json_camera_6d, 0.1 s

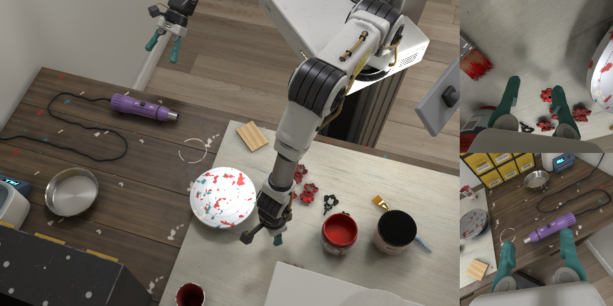R -193 -282 1373, -42 89 20, -83 -46 30, 72. L 111 201 1268, 6 48 88, -39 -79 46, 51. Camera 1256, -6 -48 -88
{"right": {"position": [-0.193, -0.282, 1.373], "rotation": [-0.361, 0.038, -0.932, -0.835, -0.458, 0.305], "gripper": 0.072}, "left": {"position": [0.111, 0.201, 1.268], "rotation": [-0.917, 0.373, -0.143, -0.395, -0.795, 0.461], "gripper": 0.051}}

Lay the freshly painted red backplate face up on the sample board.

{"right": {"position": [-0.193, -0.282, 1.373], "rotation": [-0.361, 0.038, -0.932, -0.835, -0.458, 0.305], "gripper": 0.072}, "left": {"position": [0.117, 0.186, 1.276], "rotation": [-0.702, 0.644, -0.304, -0.710, -0.597, 0.374], "gripper": 0.051}}
